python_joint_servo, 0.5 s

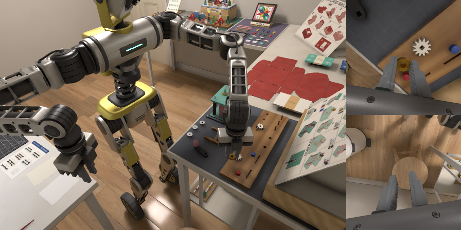R joints 95 92 -94 130 -90 90 8, 301 -358 194, 0 0 -100, -50 87 0, 20. L joints 83 14 -104 68 -90 73 8, 517 62 67, 0 0 -100, 73 69 0, 22. Torso joints 448. Base. Camera 763 -420 715, -57 50 -65, 71 70 -8
right.servo_j([1.651, 1.598, -1.648, 2.263, -1.569, 1.573, 0.144])
right.gripper.move(0.020)
left.servo_j([1.449, 0.241, -1.822, 1.179, -1.578, 1.267, 0.144])
left.gripper.move(0.022)
torso.move(0.448)
base.move(0.000, 0.000, 0.000)

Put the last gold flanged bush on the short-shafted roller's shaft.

right.servo_j([1.647, 1.599, -1.653, 2.262, -1.575, 1.566, 0.143])
left.servo_j([1.573, 0.613, -1.846, 1.667, -1.592, 1.300, 0.555])
left.gripper.move(0.000)
torso.move(0.451)
